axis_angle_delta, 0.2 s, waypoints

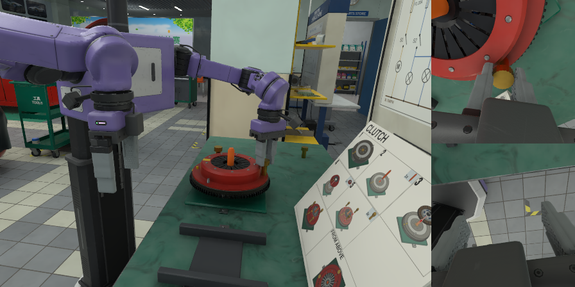R 410 -280 187, 2 1 -100, 49 -87 0, 94. L 511 143 113, 0 -1 -100, 41 91 0, 27. Base. Camera 822 -564 401, -54 78 -30, 81 58 4

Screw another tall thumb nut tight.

right position: -0.1 0.0 0.0
left position: 0.0 0.0 0.1; rotation: 0.00 0.00 -1.00 29.5; gripper: 2.1
base: 0.0 0.0 0.0
